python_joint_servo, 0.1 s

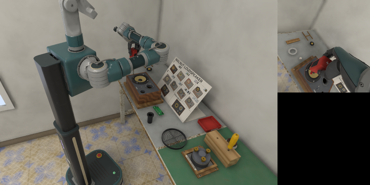R joints 95 15 -85 104 59 -93 85, 523 101 313, 0 0 -100, 100 4 0, 36, tips 16 20 125, 23 71 126, 7 71 125, -10 42 56, -22 42 51. Torso joints 770. Base. Camera -298 -782 898, 56 55 -62, 72 -69 3
arm.servo_j([1.655, 0.263, -1.477, 1.818, 1.027, -1.619, 1.478])
arm.gripper.move(0.036)
arm.move_thumb(0.016, 0.020, 0.125)
arm.move_index(0.023, 0.071, 0.126)
arm.move_middle(0.007, 0.071, 0.125)
arm.move_ring(-0.010, 0.042, 0.056)
arm.move_little(-0.022, 0.042, 0.051)
torso.move(0.770)
base.move(0.000, 0.000, 0.000)

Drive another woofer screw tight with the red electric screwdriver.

arm.servo_j([1.656, 0.263, -1.477, 1.819, 1.028, -1.621, 1.478])
arm.gripper.move(0.021)
arm.move_thumb(0.018, 0.051, 0.115)
arm.move_index(0.021, 0.055, 0.121)
arm.move_middle(0.006, 0.056, 0.119)
arm.move_ring(-0.010, 0.042, 0.057)
arm.move_little(-0.021, 0.041, 0.052)
